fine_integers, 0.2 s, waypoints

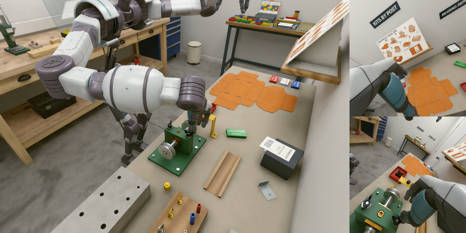R 717 -435 134, 0 0 -100, 15 99 0, 36, tips 25 32 152, 33 88 155, 9 88 154. L 659 165 462, 0 0 -100, -100 0 0, 119, tips 22 14 152, 30 -130 154, 6 -130 154. Base. Camera 875 -1007 656, -32 71 -63, 91 42 0
71724,-43540,13356,2422,31283,-42,3571,2500,3208,15243,3347,8803,15472,922,8836,15430,65896,16463,46197,22192,-22202,63,11900,2151,1364,15191,2991,-12961,15359,582,-13013,15448,0,0,0

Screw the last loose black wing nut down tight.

71472,-45753,13135,2387,31267,-69,3785,2002,2941,15296,3349,8797,15474,914,8920,15438,65920,16384,46185,22189,-22198,57,11900,2151,1364,15191,2991,-12961,15359,582,-13013,15448,5,3,1
